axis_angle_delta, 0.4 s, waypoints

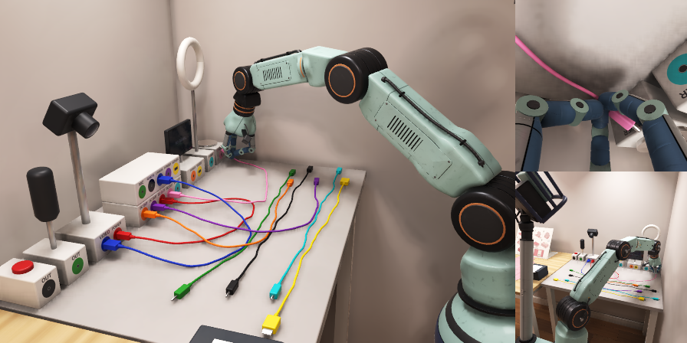R 633 -355 29, 31 -20 -93, 95 7 30, 0, tips 0 -7 133, 7 2 145, -6 2 145. Base. Camera 150 843 446, 30 -89 -35, -95 -32 -2

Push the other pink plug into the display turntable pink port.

position: 0.0 0.0 0.0; rotation: -0.01 1.00 0.06 0.1; gripper: 1.1; thumb: 0.0 0.1 -0.1; index: -2.4 -0.3 -1.5; middle: 2.3 -0.6 -1.5
base: 0.0 0.0 0.0
